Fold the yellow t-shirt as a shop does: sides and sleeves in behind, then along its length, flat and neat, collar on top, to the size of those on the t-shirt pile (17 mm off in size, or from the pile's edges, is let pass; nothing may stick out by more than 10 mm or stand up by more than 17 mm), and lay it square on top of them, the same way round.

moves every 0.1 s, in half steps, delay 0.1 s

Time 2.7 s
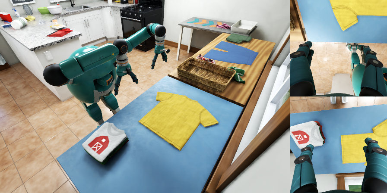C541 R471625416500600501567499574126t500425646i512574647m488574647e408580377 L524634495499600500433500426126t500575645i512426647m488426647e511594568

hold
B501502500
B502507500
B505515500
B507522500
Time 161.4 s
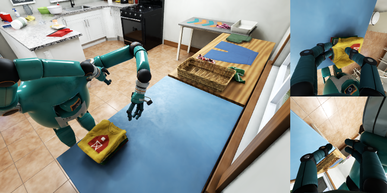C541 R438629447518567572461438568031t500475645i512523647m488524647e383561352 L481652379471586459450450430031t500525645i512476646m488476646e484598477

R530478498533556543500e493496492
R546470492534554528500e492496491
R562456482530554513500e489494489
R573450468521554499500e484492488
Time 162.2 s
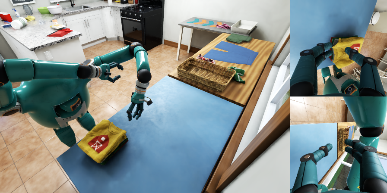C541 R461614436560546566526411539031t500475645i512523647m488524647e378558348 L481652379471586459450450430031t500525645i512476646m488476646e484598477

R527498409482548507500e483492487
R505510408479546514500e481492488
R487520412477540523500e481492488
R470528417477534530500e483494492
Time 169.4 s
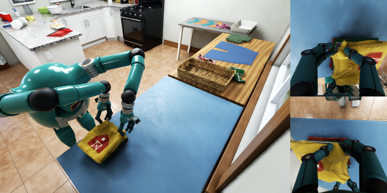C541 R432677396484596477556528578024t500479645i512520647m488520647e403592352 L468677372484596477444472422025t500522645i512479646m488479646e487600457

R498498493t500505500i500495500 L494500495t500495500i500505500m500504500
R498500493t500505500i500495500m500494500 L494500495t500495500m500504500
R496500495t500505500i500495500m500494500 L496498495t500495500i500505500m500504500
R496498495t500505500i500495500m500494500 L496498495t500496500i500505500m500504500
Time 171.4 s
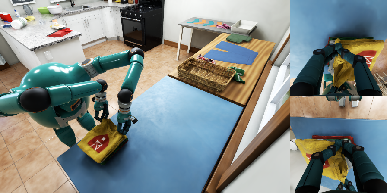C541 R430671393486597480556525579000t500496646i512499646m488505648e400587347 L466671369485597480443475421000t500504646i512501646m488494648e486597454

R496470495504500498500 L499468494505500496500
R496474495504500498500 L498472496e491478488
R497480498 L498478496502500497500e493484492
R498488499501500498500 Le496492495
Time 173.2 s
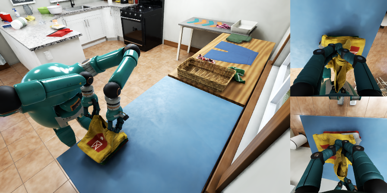C541 R423653384494598483557517580000t500496646i512499646m488505648e387576335 L459653359494598484442483420000t500503646i512501646m488494647e481587443

R490454480499498494500 L487454480500498493500
R494450485500498493500 L492450484500500493500
R496446489500500493500 L497446488500500493500
R499444492499500492500 L500444490499498492500e480470493
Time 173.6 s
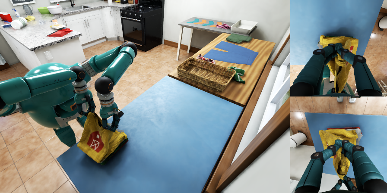C541 R421643380499599484557514581000t500496646i512499645m488505648e379571330 L457643355499599484442486420000t500503646i512501646m488494647e477582438

R503440492497500490500e479488491 L503442492499498492500e480468497
R505442494499500492500e483494489 L503442492499500492500
R504464495499500494500e490498493 L502462494499500494500
R502488497e497498498 L501488498500500497500
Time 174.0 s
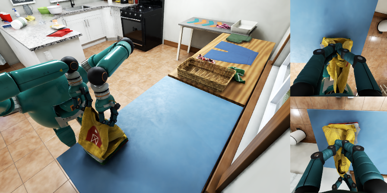C541 R422630378505598483558511581000t500496646i512499645m488504648e374568328 L457631353505598483442489419000t500503646i512501646m488494647e473576437

hold
hold
hold
hold
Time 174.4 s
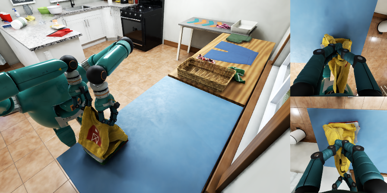C541 R422630378506598483558511581000t500496646i512499645m488504648e374568328 L458630353506598483442489419000t500503646i512501646m488494647e473575437

hold
hold
hold
hold
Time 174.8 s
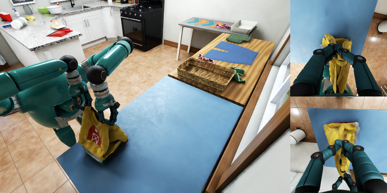C541 R422630378506598483558511581000t500496646i512499645m488504648e374568328 L458630353506598483442489419000t500503646i512501646m488494647e473575437

hold
hold
hold
hold
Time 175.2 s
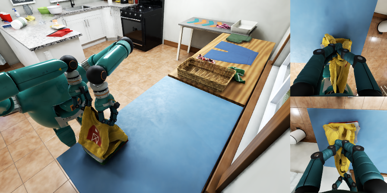C541 R422630378506598483558511581000t500496646i512499645m488504648e374568328 L458630353506598483442489419000t500503646i512501646m488494647e473575437

hold
hold
hold
hold
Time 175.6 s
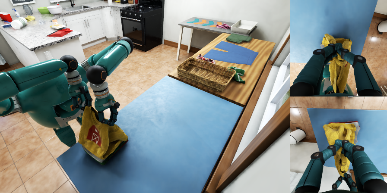C541 R422630378506598483558511581000t500496646i512499645m488504648e374568328 L458630353506598483442489419000t500503646i512501646m488494647e473575437

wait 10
R501484498500498497500 L501484498500500497500
R502468497499498494500 L502468497499500494500
R501458496499500494500 L502458494499500494500
R504458495500500493500 L502456494499500494500
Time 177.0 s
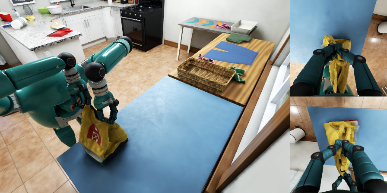C541 R422626378508598482558510581000t500496646i512499645m488504648e373567328 L458626353508598483442491419000t500503646i512501646m488494647e472574437

R506454495499500492500 L505454494499498492500
R506452495499500492500 L506454495499498492500
R508450499499500492500e484482511 L508448499500500493500
R516448502499500494500e489480517 L515446504500500493500
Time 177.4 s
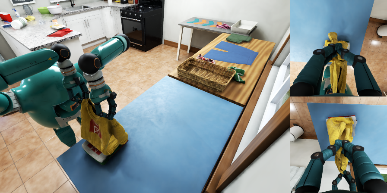C541 R424614377515597482558506581000t500496646i512499645m488504648e368563329 L460615352514597482442494419000t500503646i512501646m488494647e468570435

R523446510499500494500 L523446510499500492500
R529444518499500492500 L529444515499500492500
R534446521499498492500 L534448521500500493500
R537450524499498492500 L536450525502498491500
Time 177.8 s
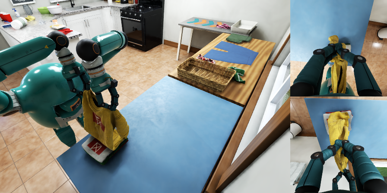C541 R429604379519596482559504581000t500496646i512499645m488504648e369560333 L464604354519597482441496419000t500503646i512501646m488494647e466567436

R538456526499500492500 L537456528500498490500e495484524
R535464530499500492500 L535462530499500492500e497486528
R534472531499500492500 L536470532499500494500
R534478531 L534478534500500497500
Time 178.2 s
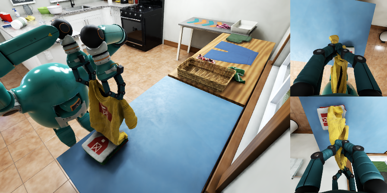C541 R437595385524595481558501581000t500496646i512499645m488504648e373557341 L472595360525595482442500419000t500503646i512501646m488494648e465564441

R536480532500500497500e521492549 L534480534500500497500
R536482535 L534482534500500497500
R535484537498500496500 L535486537
R535486537 L536488538498500499500
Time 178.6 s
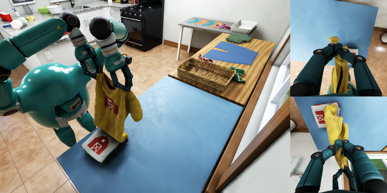C541 R444591392526595481558500581000t500496646i512499645m488504648e377556351 L480591367526595482442500419000t500503645i512501646m488494648e467564447

R535488537 L535490537
R533492536498500499500 L533494536500500497500
R532496534 L530496533500500497500
R528498529 L525498529
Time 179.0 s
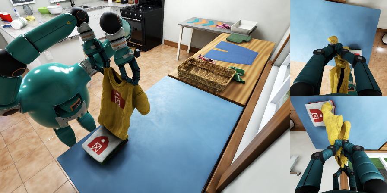C541 R452589400527594480559500581000t500496646i512499645m488504648e383558362 L487589375528594481442500419000t500503645i512501646m488494648e469566454

R517498518500500497500 L515498517
L506500505
hold
hold
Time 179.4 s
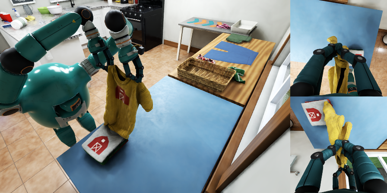C541 R455589403528594480559500581000t500496646i512499645m488504648e385559369 L490589378528594480442500419000t500503645i512501646m488494648e470567458

hold
hold
hold
hold
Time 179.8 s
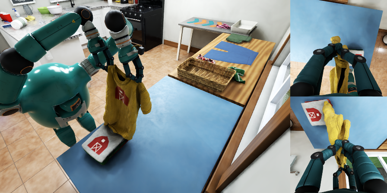C541 R455589403528594480559500581000t500496646i512499645m488504648e385559368 L490589378528594481442500419000t500503645i512501646m488494648e471567458

hold
hold
hold
hold
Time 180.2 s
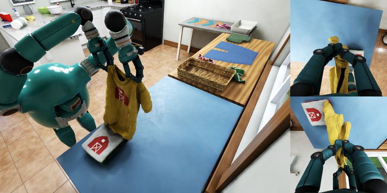C541 R455589403528594480559500581000t500496646i512499645m488504648e385559368 L490589378528594481442500419000t500503645i512501646m488494648e470567458

hold
hold
hold
hold
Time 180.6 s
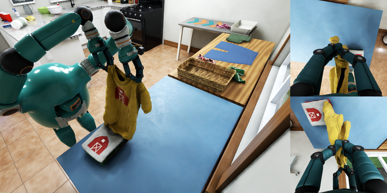C541 R455589403528594480559500581000t500496646i512499645m488504648e385559368 L490589378528594481442500419000t500503645i512501646m488494648e470567458

hold
hold
hold
hold
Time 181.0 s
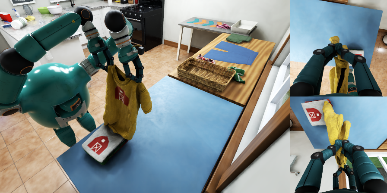C541 R455589403528594480559500581000t500496646i512499645m488504648e385559368 L490589378528594481442500419000t500503645i512501646m488494648e470567458

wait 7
B500501500
B500503500
B500506500
B501509500
B501512500
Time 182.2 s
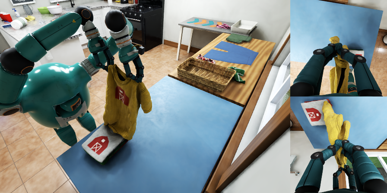C541 R456588404528594480559500581000t500496646i512499645m488504648e387559370 L491589379528594481442501419000t500503645i512501646m488494648e472567459

B501514500
B501516500
B502519500
B502521500
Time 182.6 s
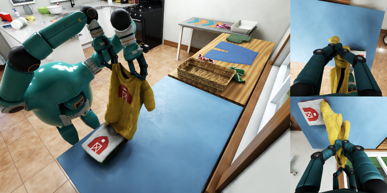C541 R460589408528594480559500581000t500496646i512499645m488504648e390559373 L495589383528594481442500419000t500503645i512501646m488494648e476567463

B502524500
B501526500
B502528500
B502529500
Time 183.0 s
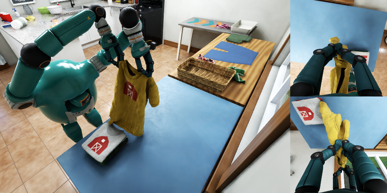C541 R468589416528594480559500581000t500496646i512499645m488504648e400559382 L504589391528594481442500419000t500503645i512501646m488494648e485567472

B502531500
B502533500
B503534500
B503535500
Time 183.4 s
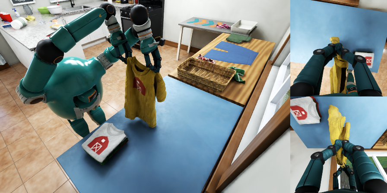C541 R476589424528594480559500581000t500496646i512499645m488504648e407559389 L512589399528594481442501419000t500503645i512501646m488494648e492567479

B503537500
B502538500
B502539500
B503539500
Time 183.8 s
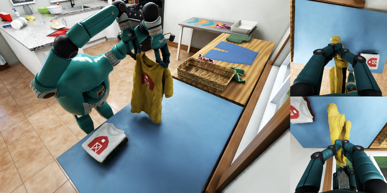C541 R488589435528594480559500581000t500496646i512499645m488504648e419559400 L524589410528594481442500419000t500503645i512501646m488494648e504567490

B503540500
B503540500
B503540500
B503540501
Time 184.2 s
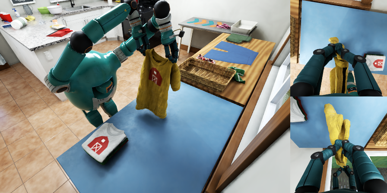C541 R500589447528594480559500581000t500496646i512499645m488504648e431559412 L536589422528594481442500419000t500503645i512501646m488494648e516567501

B503541500
B503540500
B503540500
B503539500
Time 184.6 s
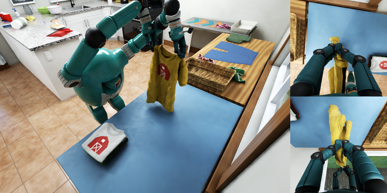C541 R513589459528594480559500581000t500496646i512499645m488504648e444559424 L549589434528594481442500419000t500503645i512501646m488494648e529567514

B502538500
B502536500
B502535500
B503534500
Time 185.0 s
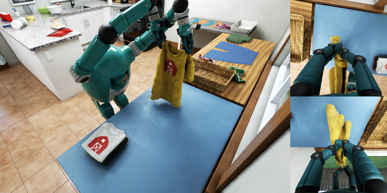C541 R526589472528594480558500581000t500496646i512499645m488504648e458559438 L562589447528594481442500419000t500503645i512501646m488494648e543567528

B503533500
L500500500 B502532500
B502530500
B502527500
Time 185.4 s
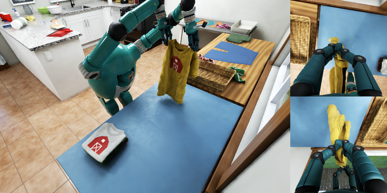C541 R535589480528594480558500581000t500496646i512499645m488504648e466559445 L571589455528594481442500419000t500503645i512501646m488494648e551567535

B502525500
B502523500
B501521500
B501519500
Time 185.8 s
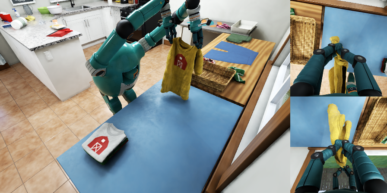C541 R543589488528594480559500581000t500496646i512499645m488504648e474559453 L579589463528594481442500419000t500503645i512501646m488494648e559567543

B501517500
B501514500
B501511500
B501509500
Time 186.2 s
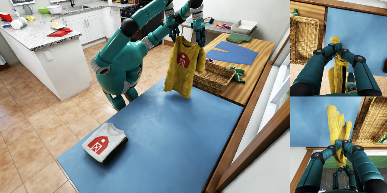C541 R549589494528594480558500581000t500496646i512499645m488504648e479559458 L584589469528594480442500419000t500503645i512501646m488494648e565567548

B501506500
B500503500
hold
hold
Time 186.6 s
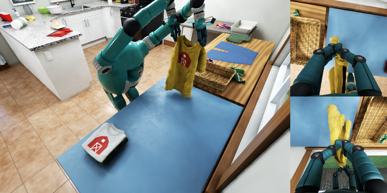C541 R551589495528594480558500581000t500496646i512499645m488504648e481559460 L587589470528594480442500419000t500503645i512501646m488494648e567567550

hold
hold
hold
hold
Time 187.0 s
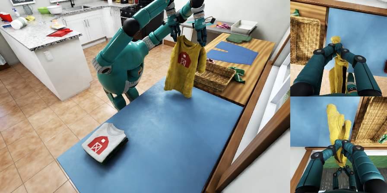C541 R551589495528594480558500581000t500496646i512499645m488504648e481559460 L586589470528594481442500419000t500503645i512501646m488494648e567567550

hold
hold
hold
hold
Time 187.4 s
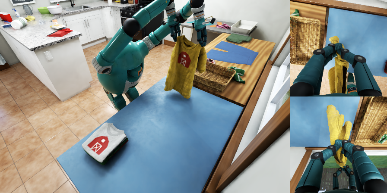C541 R551589495528594480558500581000t500496646i512499645m488504648e481559460 L586589470528594481442500419000t500503645i512501646m488494648e567567550

hold
hold
hold
hold
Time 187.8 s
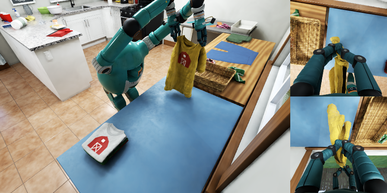C541 R551589495528594480558500581000t500496646i512499645m488504648e481559460 L586589470528594481442500419000t500503645i512501646m488494648e567567550

hold
hold
hold
hold
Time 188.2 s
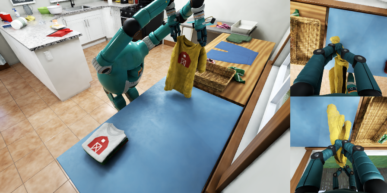C541 R551589495528594480558500581000t500496646i512499645m488504648e481559460 L586589470528594481442500419000t500503645i512501646m488494648e567567550

hold
hold
hold
hold
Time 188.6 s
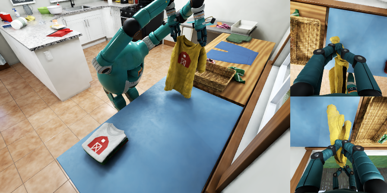C541 R551589495528594480558500581000t500496646i512499645m488504648e481559460 L586589470528594481442500419000t500503645i512501646m488494648e567567550

hold
hold
hold
hold
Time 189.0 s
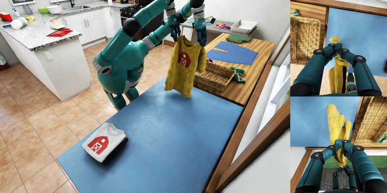C541 R551589495528594480558500581000t500496646i512499645m488504648e481559460 L586589470528594481442500419000t500503645i512501646m488494648e567567550

hold
hold
R492514497502500501500 L494512495502502501500
R488528493502502504500 L486526489502502504500
R484534488504502505500 L481534485502502504500
